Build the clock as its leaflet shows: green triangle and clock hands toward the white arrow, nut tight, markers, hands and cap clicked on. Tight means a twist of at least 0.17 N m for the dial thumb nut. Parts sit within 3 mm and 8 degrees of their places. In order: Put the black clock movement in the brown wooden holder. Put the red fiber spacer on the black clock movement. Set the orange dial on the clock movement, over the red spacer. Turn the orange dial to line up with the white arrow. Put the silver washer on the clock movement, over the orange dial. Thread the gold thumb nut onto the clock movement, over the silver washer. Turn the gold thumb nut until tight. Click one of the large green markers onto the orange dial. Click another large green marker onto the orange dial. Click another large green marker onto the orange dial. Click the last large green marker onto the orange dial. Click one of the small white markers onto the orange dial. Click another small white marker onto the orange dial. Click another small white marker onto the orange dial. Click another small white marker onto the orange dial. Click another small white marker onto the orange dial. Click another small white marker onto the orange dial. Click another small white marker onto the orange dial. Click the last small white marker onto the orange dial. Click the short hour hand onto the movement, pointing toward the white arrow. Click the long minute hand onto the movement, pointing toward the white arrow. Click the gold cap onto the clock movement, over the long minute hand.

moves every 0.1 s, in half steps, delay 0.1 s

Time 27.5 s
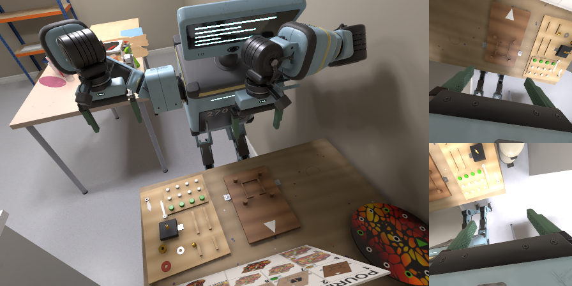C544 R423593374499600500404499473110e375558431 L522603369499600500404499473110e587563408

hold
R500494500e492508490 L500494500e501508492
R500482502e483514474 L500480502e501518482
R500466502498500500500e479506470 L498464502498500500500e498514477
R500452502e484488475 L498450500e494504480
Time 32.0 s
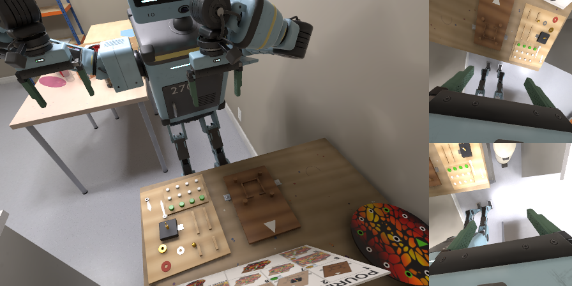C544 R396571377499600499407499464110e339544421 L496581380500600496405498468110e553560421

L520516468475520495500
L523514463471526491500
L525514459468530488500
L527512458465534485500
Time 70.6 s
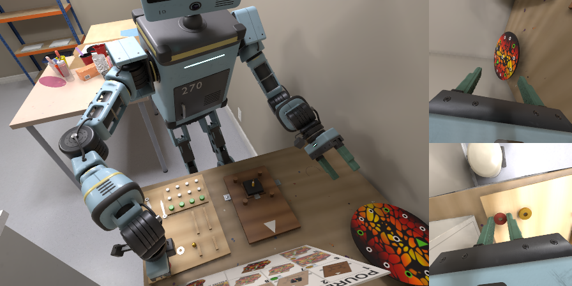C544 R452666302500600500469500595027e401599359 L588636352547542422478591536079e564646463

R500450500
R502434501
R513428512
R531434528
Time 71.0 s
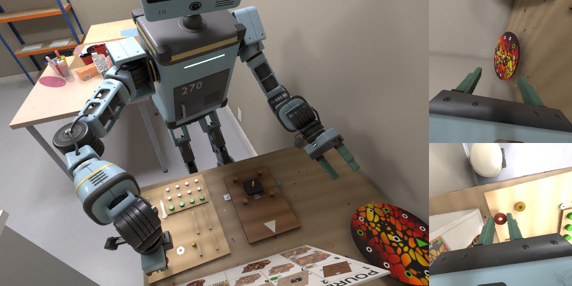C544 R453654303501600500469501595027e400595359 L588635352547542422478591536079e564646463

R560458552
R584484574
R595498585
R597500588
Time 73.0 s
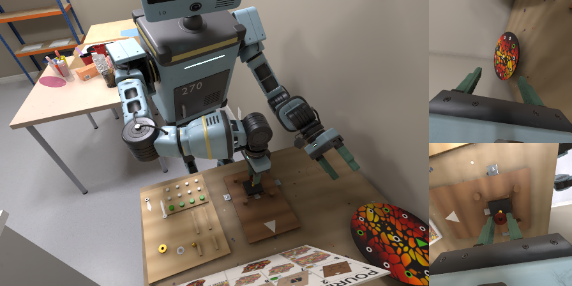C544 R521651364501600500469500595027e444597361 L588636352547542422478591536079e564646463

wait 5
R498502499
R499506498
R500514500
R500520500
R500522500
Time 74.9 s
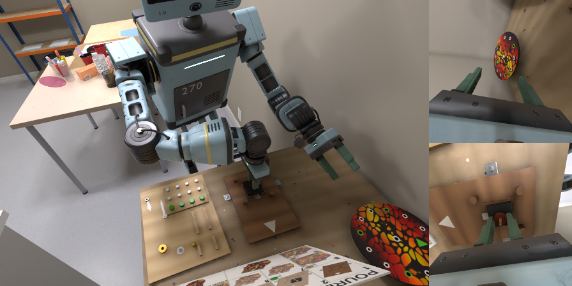C544 R521658364501600500469500595027e444600362 L588636351547542422478591536079e564646463

R500518500 L537558448
R501510498 L540560445
R500506500 L539554447
R500502500500500500510 L534548450
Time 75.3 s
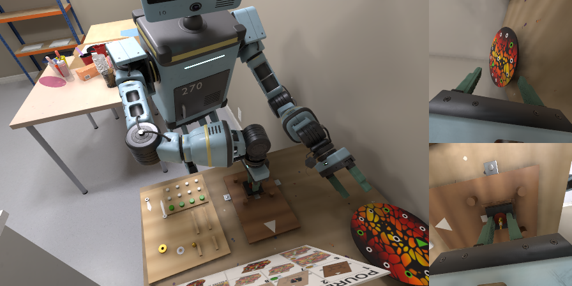C544 R521661363501600500469500595027e444602362 L596648340547543423478590536079e563643458

L531538453
L525528458
R500488500 L522522463
R498472499 L518518468501502498490
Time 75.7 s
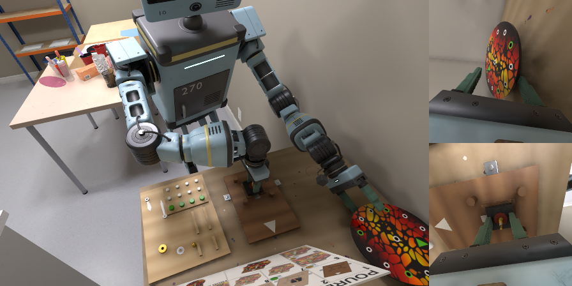C544 R521661364500600500469500595037e444602362 L602656331547542422478591536079e562637450

R490454493 L510506482497502497500
R477446480500498500500 L501496498495500496477
R449458455500496500500 L496492507493500496500
R420480432500496500500 L495488509491500495477
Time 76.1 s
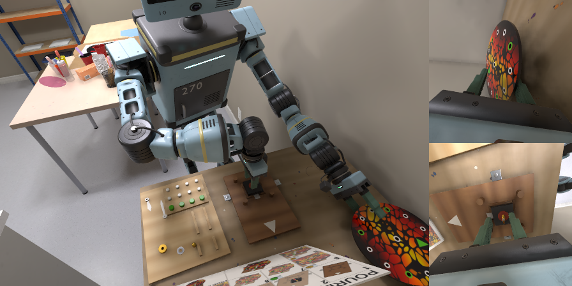C544 R517651361501600500468500595037e441598361 L604657328547539421480592534051e561633446

R404496418500494500500e409486483 L496490507489500495500
R400500415500494500497 L497492503489500495478
R402498416500494500500 L499490502489500495500
R402502416500494500500 L499494502491500495489
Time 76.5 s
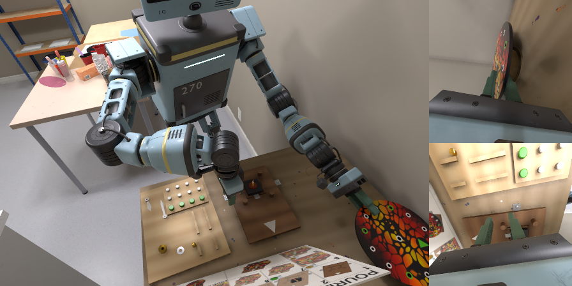C544 R497649343501600500464501593034e423595357 L603654329548531418484595527015e560636449

R403500414500494500500 L499492502493500496500
R400500415499494502500 L500496500497500497500
R402500416499494502500 L500500500499500498500
R409504422500494500500 L500498500498498499500
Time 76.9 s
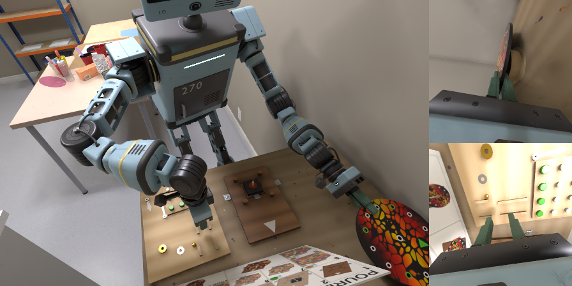C544 R475649325501600500460501592034e407594357 L603653329549526417487597522006e559638450

R431522439500496500500 L500494500489498495500
R453538461 L502484501481500488500
R477542480499498502500 L501482502479500487500
R492540493 L501480504479500487500
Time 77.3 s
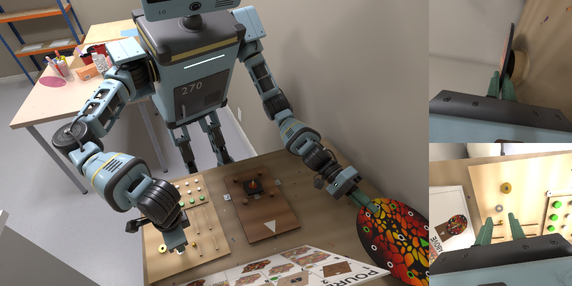C544 R461655313501600500457500590034e400595359 L604651329551515415492599513007e556640450

R500532500 L494488521484500491500
R500522500 L487490542
R500512500 L483492568
R501506502 L476496585
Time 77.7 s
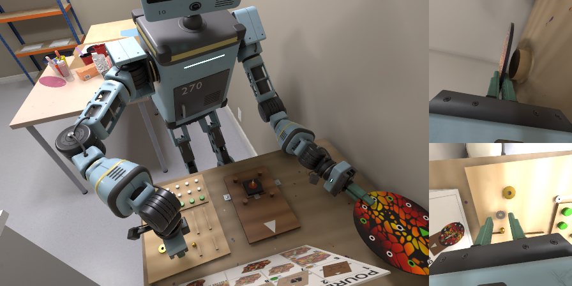C544 R461661313500600500457500590034e400598359 L602649335551506414497600505007e552646455

R500504500 L472500594
L471498596
L473498596
L473498596
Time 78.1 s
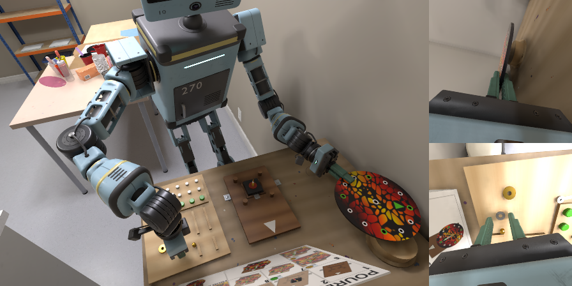C544 R461662313500600500457500590034e400598359 L596649356551506414497600505007e555657475

L469498595
L466498592
L449500579498502499500
L428500560497506497500
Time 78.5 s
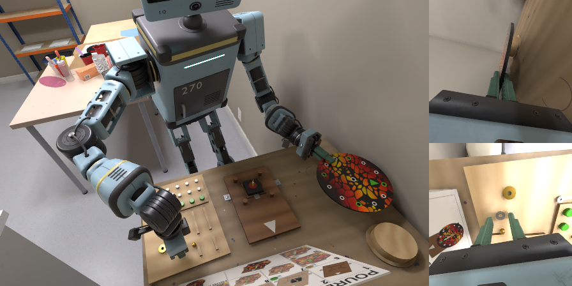C544 R461662313500600500457500590034e400598359 L589649376551506414497600505007e554662495

L410498535497510497500
L401498516496510499500
R500500500 L398500505496510499500
L397500502496512499500
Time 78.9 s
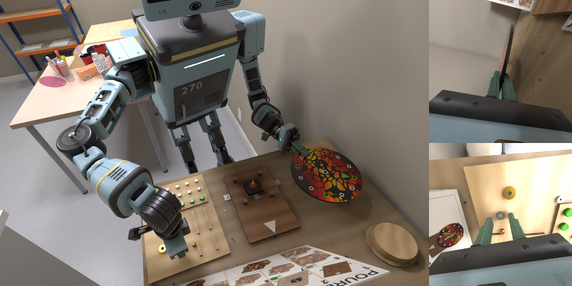C544 R461662313500600500457500590034e400598359 L569649382545504411498600504007e545666506

L399500503496512499500
L399498503495510496500
L397500502495510496500e443506508
L397500502496512499500e447504509
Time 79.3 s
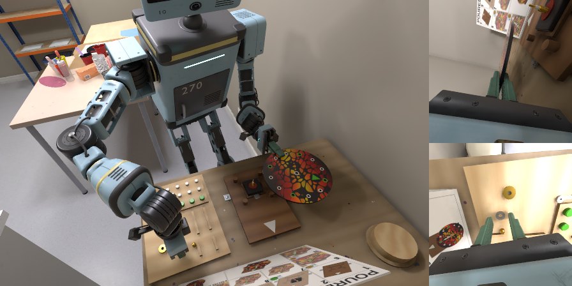C544 R461662313500600500457500590034e400598359 L546649383538501408500600501007e532668508

L399500503496512499500e443500510
L399498503496510499500e448498507
L411502502498510499500e467498505
L430506502498508499500e494500498
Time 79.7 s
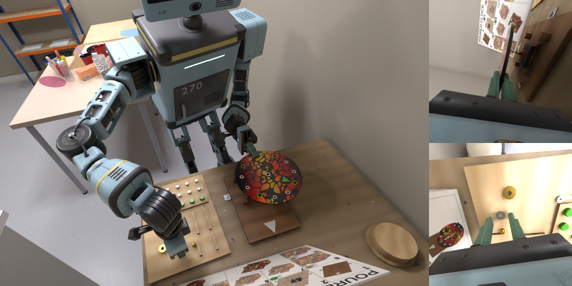C544 R461662313500600500457500590034e400598359 L524649384530500405500600500007e520668510

L458504500e509500497
L484504499498502499500
L498504499
L500504500498502499500
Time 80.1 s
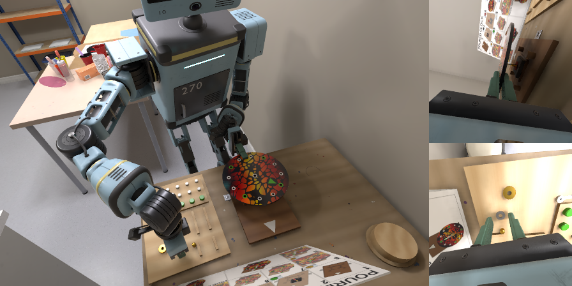C544 R461662313500600500457500590034e400598359 L517651384528499404500600499007e520668509

hold
hold
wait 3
L497498497
L494500494498500499500
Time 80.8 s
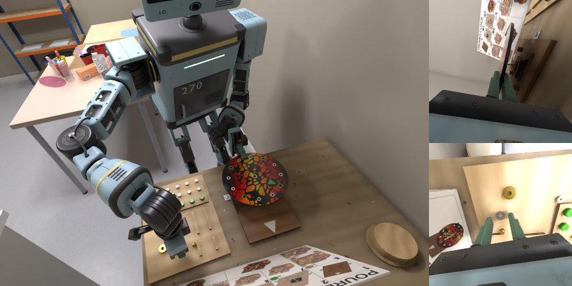C544 R461662313500600500457500590034e400598359 L517651384527499404500600499007e520668510

L495502494
L499504498498500499500
L500508500
L500514500
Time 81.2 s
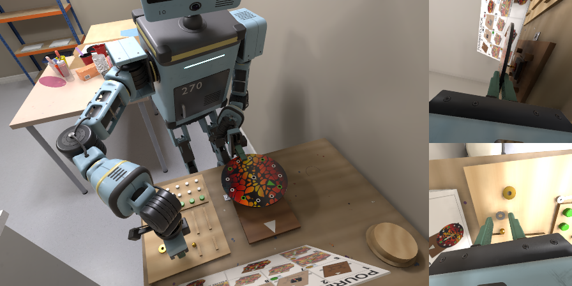C544 R461662313500600500457500590034e400598359 L516652383527498404501600498007e519668509

L500516500
L500518500
L500518500
L500516500
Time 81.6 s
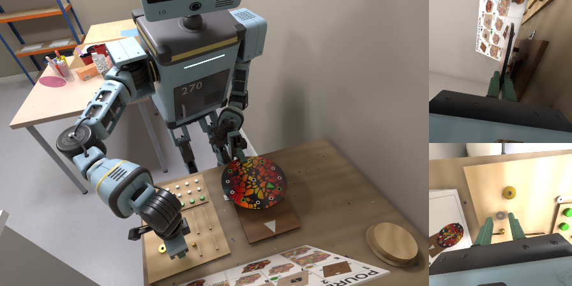C544 R461662313500600500457500590034e400598359 L516655383527498404501600498007e519668510

L500514500
L500512500
L500508500
hold
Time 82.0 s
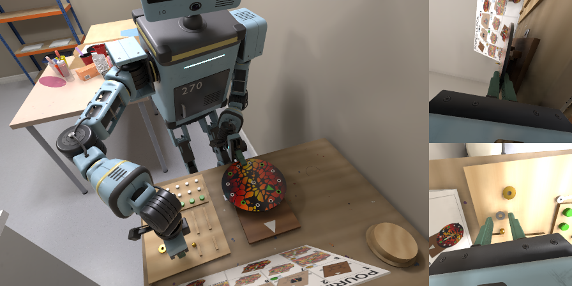C544 R461662313500600500457500590034e400598359 L516659383527498404501600498007e518668510

hold
hold
L500504500
L500508500
L500508500
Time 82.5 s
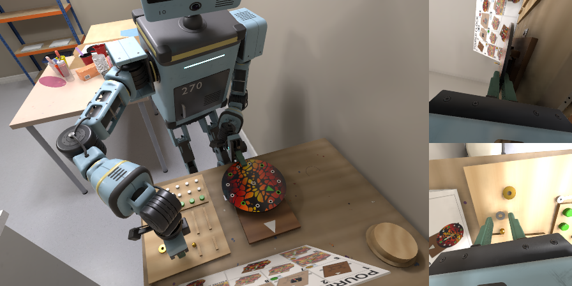C544 R461662313500600500457500590034e400598359 L516660383527498404501600498007e518668510

L500506500
hold
L500502500500500500509
hold
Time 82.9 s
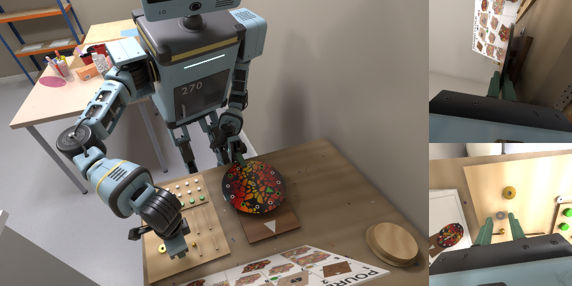C544 R461662313500600500457500590034e400598359 L516661383527498404501600498007e519668510

hold
hold
hold
Le530504490
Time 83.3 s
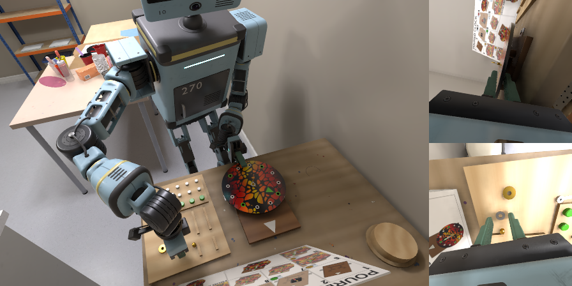C544 R461662313500600500457500590034e400598359 L516661383527498404501600498016e519668510

Le558504482
L500500500e568502477
Le567498472
Le565494472
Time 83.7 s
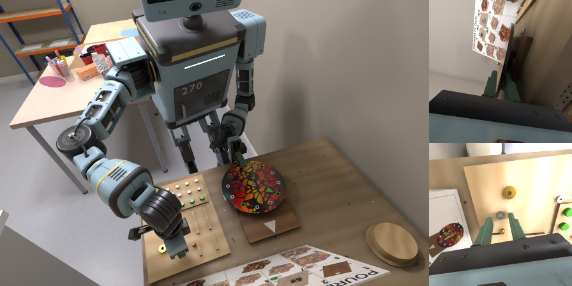C544 R461662313500600500457500590034e400598359 L516661383527498404501600498016e528668507

L498500501e558492474
L496500513502500501500e534496491
L493502523504500501500e510500514
L493500523504500501500e501500519
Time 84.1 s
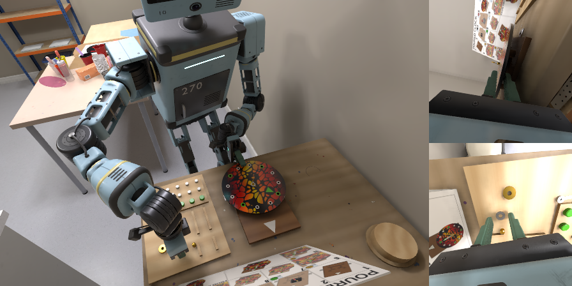C544 R461662313500600500457500590034e400598359 L516661385528499404501600499016e540667503

L492500514502496501500e492500506
L476502495499470502500e434508470
L458504479499444502500e371506429
L458498481500450500500e387496432
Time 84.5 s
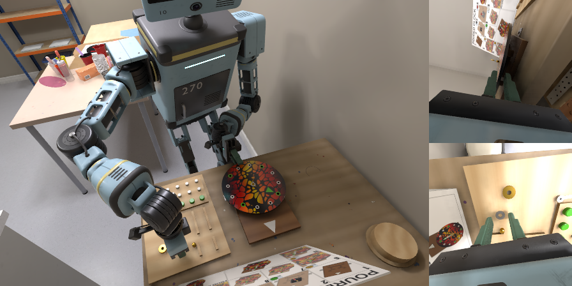C544 R461662313500600500457500590034e400598359 L512662386541500409500600500016e534668502

L477496493500476500500e448494465
hold
hold
L500498500500500500484
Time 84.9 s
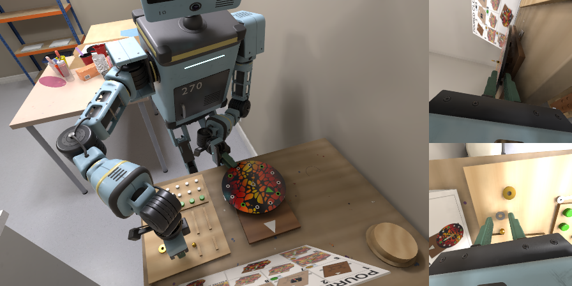C544 R461662313500600500457500590034e400598359 L508662384556500417500600500016e519667493

hold
hold
hold
hold
L506502502500510500500
